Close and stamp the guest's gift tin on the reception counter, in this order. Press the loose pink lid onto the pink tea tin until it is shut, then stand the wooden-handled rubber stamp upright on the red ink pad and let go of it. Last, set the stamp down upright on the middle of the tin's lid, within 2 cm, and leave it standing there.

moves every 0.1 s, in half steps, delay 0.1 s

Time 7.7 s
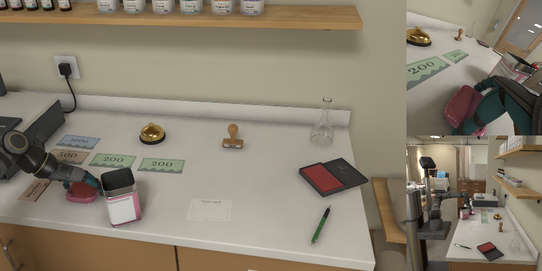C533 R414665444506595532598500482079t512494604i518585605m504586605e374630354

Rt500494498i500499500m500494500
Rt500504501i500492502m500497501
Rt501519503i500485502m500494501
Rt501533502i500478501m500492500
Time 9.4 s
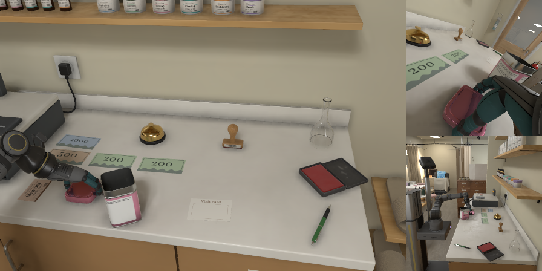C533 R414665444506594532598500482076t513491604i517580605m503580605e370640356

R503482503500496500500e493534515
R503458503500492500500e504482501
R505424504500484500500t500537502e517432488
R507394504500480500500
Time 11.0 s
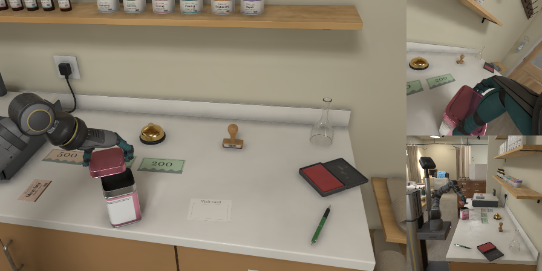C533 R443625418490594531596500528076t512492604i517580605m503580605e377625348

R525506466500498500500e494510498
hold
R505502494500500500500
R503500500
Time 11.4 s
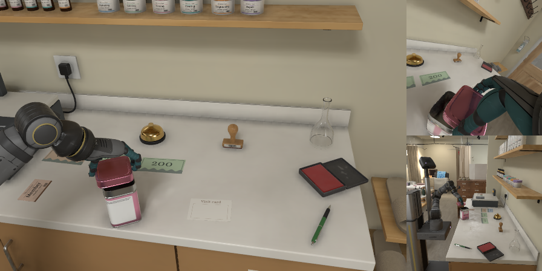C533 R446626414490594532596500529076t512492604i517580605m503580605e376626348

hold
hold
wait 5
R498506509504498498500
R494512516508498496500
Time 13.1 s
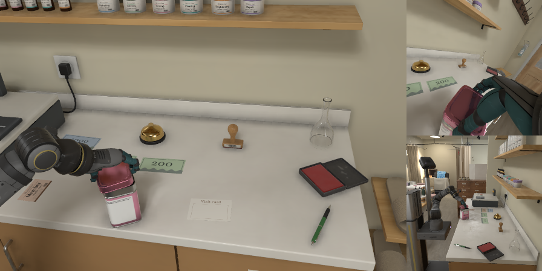C533 R444635421494590544595491531076t512492604i517580605m503580605e371637347

R513506506496498507500
R512504505496498515500e514462499
R508504506493498518500e516458500
R501504508494500516500e516464500
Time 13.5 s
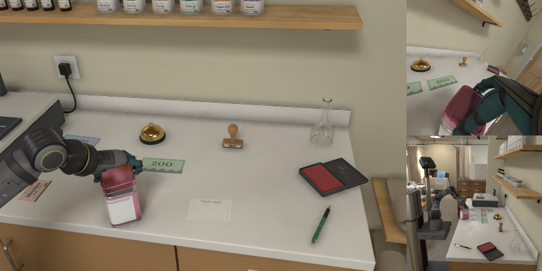C533 R445636422489590542595497532076t512492604i517580605m503580605e373633347

R498504509494500511500
R497504510
R498504509490500500500t502537502
R499506507485500496500
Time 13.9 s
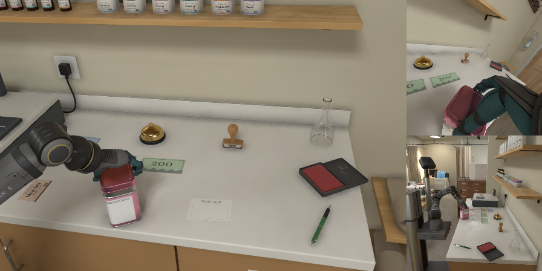C533 R444637423485591539595502532076t512492604i517580605m503581605e374630348

R501508506482500493500
R502510504484500494500
R502508501488500495500
hold
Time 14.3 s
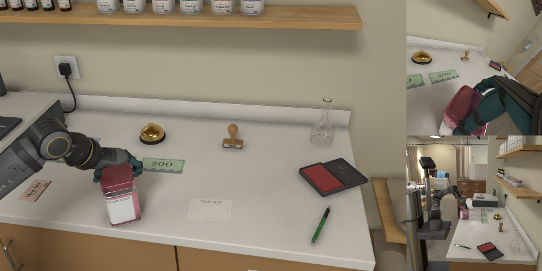C533 R444638424488594531595501532076t512492604i517580605m503581605e374629350

hold
hold
R503506500
R503512500
R503516500
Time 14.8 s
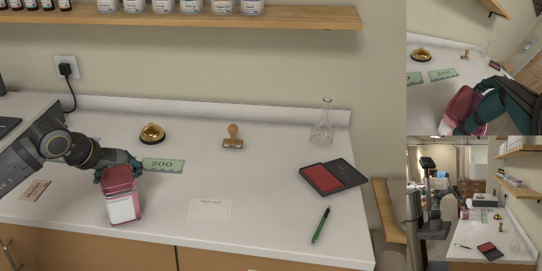C533 R444639423488595530595501532076t512492604i517580605m503581605e374629350

R502518501
R502518501
R502520501
R502520501e502500488
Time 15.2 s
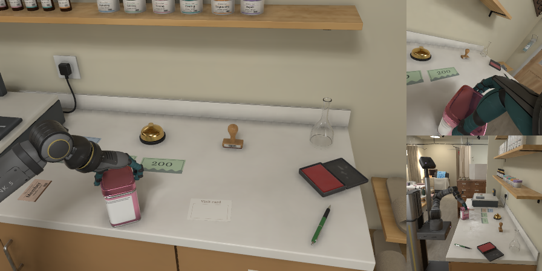C533 R444640423489594531595501532076t513491604i518580605m504580605e374630349

Re502500491
Rt500536502i499475499m500486500
R500516503497500500500
hold
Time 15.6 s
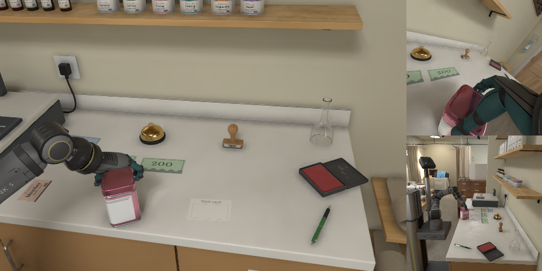C533 R444641423488594531595501533076t515491604i518580605m504580605e374629348

hold
R500508503
R500500503t499527503i499481500m500490500
Rt500509502i500494501m500496500
R500500503t500499500i500501500m500501500
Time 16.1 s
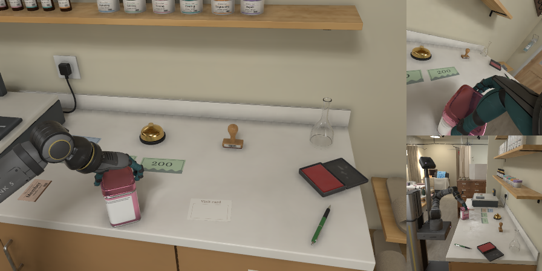C533 R444641423488595530595502533077t514491604i518580605m504581605e375629348

Rt500499499i500501500
Rt500498499i500502500m500502500
Rt500497498i500502500m500502500
Rt499494496i500506499m500507500
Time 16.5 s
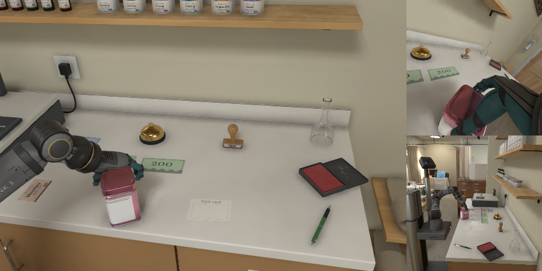C533 R444641423488595530595501532081t514489603i518583605m504583605e374629348

Rt499493496i500511497m500512498
Rt499496498i499509497m500509498
Rt501499500m499505498
Rt501502501
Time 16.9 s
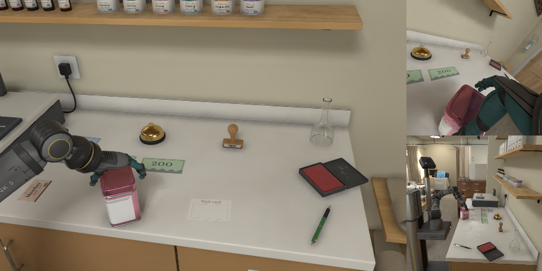C533 R444641423488595530595501532081t514483600i518593602m504593603e374629348

Rt501503502
hold
hold
R503498503t498500500
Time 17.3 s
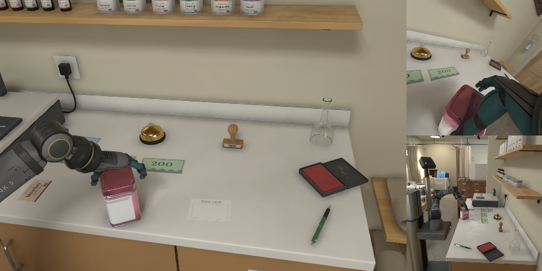C533 R444641423488595530595501532081t514485601i518593602m503594603e374629348

R503482503
R503462503
R506430505
R514408511500496497500t500503502i500497502m500498502e524458527
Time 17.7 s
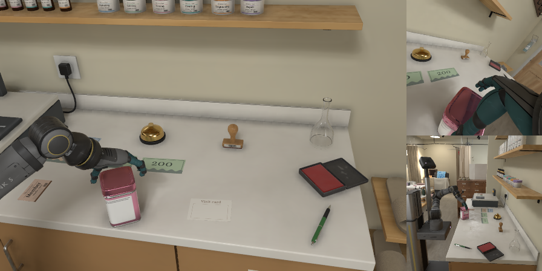C533 R444636424488595530595501532081t513485601i518593602m503594603e375627349

R539408535500488490500t500509503i500492503m500492502
R564422561501478483500t500513503i500487503m500488502
R583448579502472478500t500513502i500488502m500488501
R588468585503470477500t500512501m500489501
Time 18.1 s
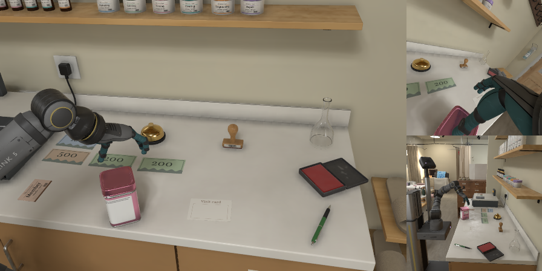C533 R451624430492595529591495540074t512496604i517582605m503583605e382617355

R574482574505474481500t500506500i500494500m500494500e553448530
R557490557506480484500t500488497i500495500m500495500
R536494535m500497500
R519498518t500490498i500498500
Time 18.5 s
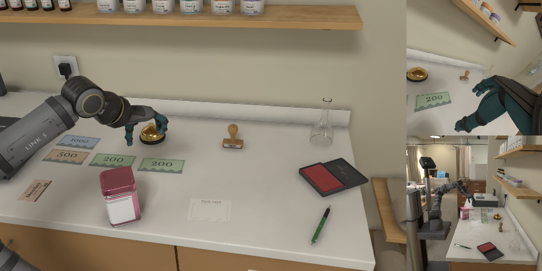C533 R461621440497595530585487551070t513493604i517576605m503576605e390610359

Rt500504501
Rt500508502
Rt500508501
Rt500506500
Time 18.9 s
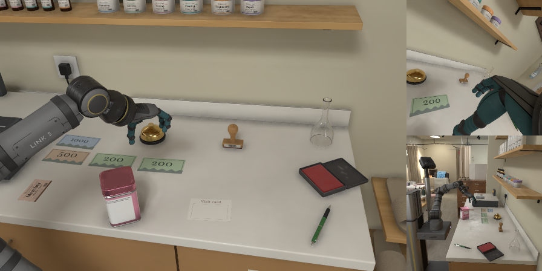C533 R462621441498595530585485551064t513499604i517575605m503575605e390609360

Rt500505500
Rt500505500
R504496501500498500500i500497501m500499500
R509490502501496498500t500507501i500495501m500497500
R516478506503494497500t500502500i501500500m500500499e524478486
R526466509504492495500i500502500m500501500e539466478
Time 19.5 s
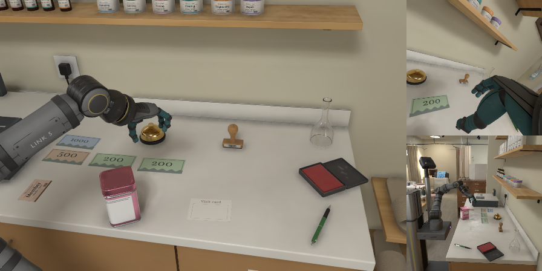C533 R463620441498595531584485553054t513506605i518572606m503573605e391608359

R540456512508490494500e558454470
R554450516509486492500t500499500i500501500e576446467
R571448524510484490500e595444469
R587454533510484488500e614442475
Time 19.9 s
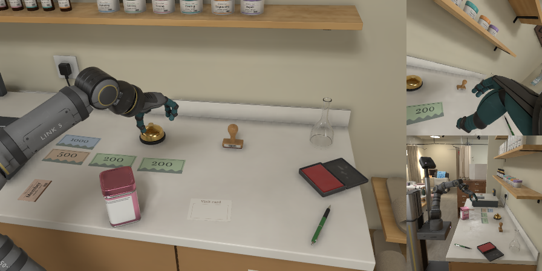C533 R469613443500594534579479557058t513504605i518574606m503575605e401601354

R602464545510484488500e631448486
R615480558509482486500e643458499
R621502573507482485500e652470516
R622526588506482484500
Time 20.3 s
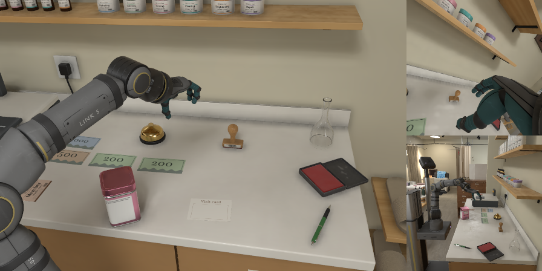C533 R483608449502592538573473562058t513504605i518574606m503575605e416595353

R616552601504482483500
R607574609501482483500e638516562
R592592615498482480500
R575604613497482479500
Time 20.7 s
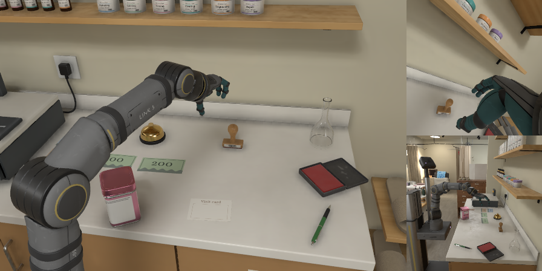C533 R503617465507592539563466569058t513504605i518574606m503575605e445594361

R555610610495482481500
R538606599495484481500
R525596583496486483500
R513578565496488486500
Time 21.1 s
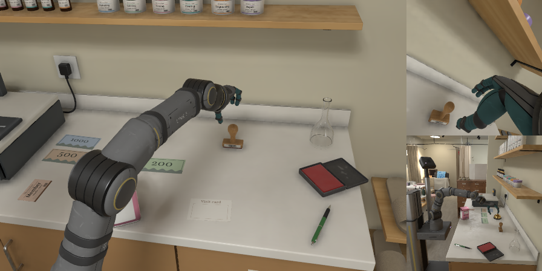C533 R510631479511592537555463575058t513504605i518574606m503575605e455599370

R507556545
R502532525499494494500
R501516511
hold
